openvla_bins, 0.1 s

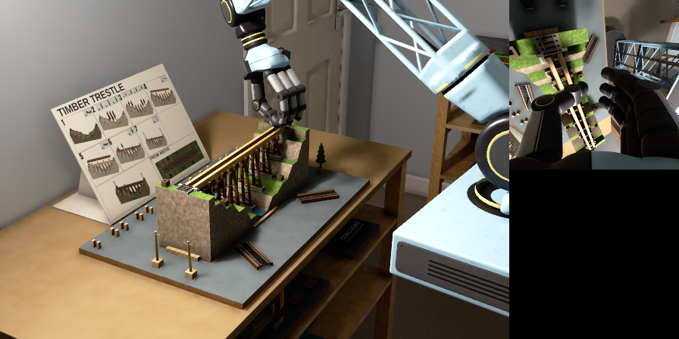R 65 -127 1744, 34 94 6, 64 -18 -75, 20, tips 0 -23 176, 30 20 178, 0 20 178, -30 21 179. Base. Camera 834, -1 -91 -42

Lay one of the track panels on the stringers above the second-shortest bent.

137 131 126 136 135 137 33 128 128 128 128 128 128 128 128 128 128 128 128 128 128 128
